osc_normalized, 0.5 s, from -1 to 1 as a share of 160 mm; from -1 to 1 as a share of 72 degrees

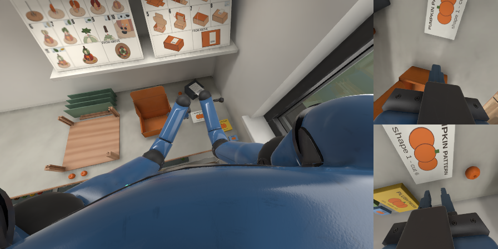R 538 -312 46, 5 -37 -93, 100 3 5, 27. L 517 -90 90, 18 0 -98, -98 -3 -18, 0. Base. Camera 90 -16 830, 44 -10 -89, -23 -97 0

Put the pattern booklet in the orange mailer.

[-0.012, -0.042, -0.061, 0.318, -0.048, 0.017, 0.99, 0.104, -0.269, -0.322, -0.020, 0.050, -0.025, 1.00, 0.000, 0.000, 0.000]
